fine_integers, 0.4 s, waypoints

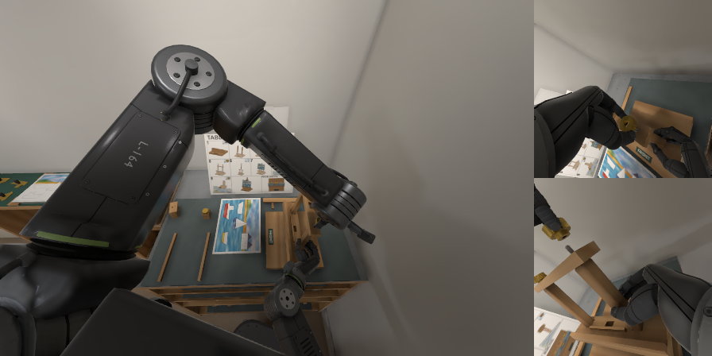R 406 -21 154, 91 33 -24, 28 -94 -20, 15, tips 12 24 104, 18 51 106, 4 52 105, -10 52 103, -23 48 92. L 417 -46 282, -7 17 -98, -97 23 11, 12, tips 12 -22 104, 13 -54 105, 5 -38 53, -8 -35 47, -18 -35 43. Base. Head 17 46. Camera 130 23 721, 66 20 -72, 29 -96 0
40598,-2147,15386,-22362,-1535,-16859,1477,1242,2442,10427,1777,5133,10562,365,5226,10549,-1041,5249,10263,-2311,4821,9215,41684,-4634,28206,-19036,24209,2835,1181,1224,-2156,10401,1260,-5406,10525,544,-3786,5273,-812,-3526,4684,-1814,-3458,4301,0,0,0,2903,8067

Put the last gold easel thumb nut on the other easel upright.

40584,-2143,15398,-22363,-1537,-16856,11,1424,4561,9624,1695,3678,10007,309,4743,10339,-1015,4921,10169,-2317,4814,9216,41915,-4025,27293,-19051,24216,2546,0,1360,-3616,10011,1433,-4014,10101,543,-3789,5268,-823,-3448,4732,-1759,-3384,4365,-4,-2,1,2896,8066
